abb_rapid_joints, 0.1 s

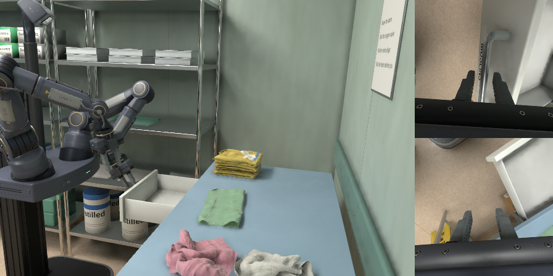R joints 28 25 48 110 -38 54 -117, 440 -152 986, 14 17 -98, 42 88 21, 39. L joints 6 60 11 143 27 -62 60, 357 144 776, 55 0 -83, 83 1 55, 30. Torso joints 512. Base. Camera 1106 -1255 1409, -26 94 -24, 96 27 3
T_ROB_R: MoveAbsJ [28.4,24.8,48.0,109.7,-38.3,54.4,-116.6], vmax, fine, tool0;
T_ROB_R: g_MoveTo 38.8;
T_ROB_L: MoveAbsJ [5.7,59.6,10.9,143.0,27.3,-62.4,59.6], vmax, fine, tool0;
T_ROB_L: g_MoveTo 29.8;
Set_torso [512.4];
Set_base [0.0,0.0,0.0];

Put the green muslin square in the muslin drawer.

T_ROB_R: MoveAbsJ [27.8,25.6,47.7,108.7,-38.7,55.5,-117.0], vmax, fine, tool0;
T_ROB_L: MoveAbsJ [5.3,58.5,11.3,144.3,28.0,-62.6,59.8], vmax, fine, tool0;
Set_base [0.1,0.0,0.0];
